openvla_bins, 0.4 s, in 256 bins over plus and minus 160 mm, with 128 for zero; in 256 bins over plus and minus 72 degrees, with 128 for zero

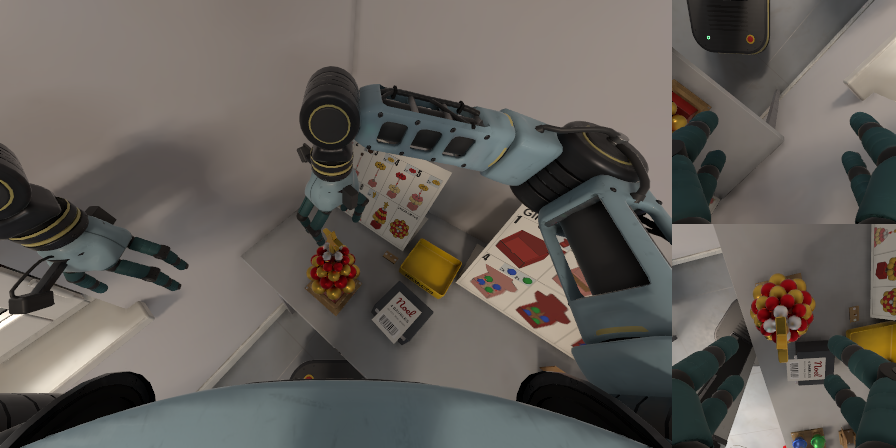R -5 -4 437, 0 58 82, 79 -50 35, 70, tips 19 -44 131, 19 42 131, -19 43 131, -19 -43 131. L -329 87 378, 1 59 81, -100 3 -1, 103, tips 19 60 131, 19 -60 131, -19 -59 131, -19 59 131. Base. Head 0 54. Camera 704, 0 -58 -81

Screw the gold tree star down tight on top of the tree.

177 141 96 128 128 128 160 128 128 128 128 128 128 128 128 128 128 128 128 128 128 128 128 128 128 236 128 128 128 128 128 128 128 128 128 128 128 128 128 128 128 128 128
